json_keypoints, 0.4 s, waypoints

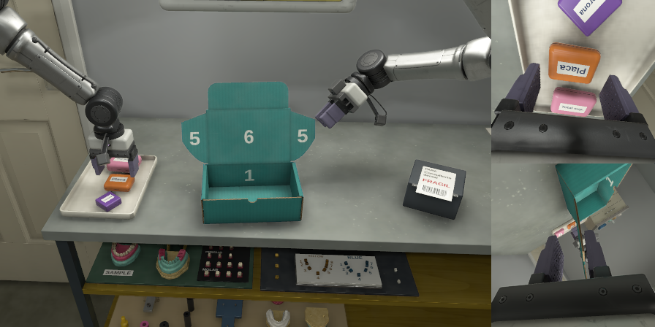R 212 -166 163, -40 68 -61, -90 -16 41, 30. L 123 352 58, 0 0 -100, 5 100 0, 78. Base. Camera -780 -22 704, 82 5 -57, 5 -100 0
{"right": {"points": [259.9, -248.3, 236.7, 234.8, -162.3, 153.0, 189.4, -170.4, 173.5]}, "left": {"points": [122.8, 352.2, 178.1, 125.2, 401.6, 58.2, 120.5, 303.4, 58.0]}, "base": [0.0, 0.0, 0.000]}

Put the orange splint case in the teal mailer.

{"right": {"points": [259.6, -248.2, 236.9, 234.5, -162.3, 153.0, 189.1, -170.3, 173.6]}, "left": {"points": [120.9, 351.8, 146.1, 123.2, 402.0, 26.0, 118.9, 300.8, 26.3]}, "base": [0.0, 0.1, 0.000]}
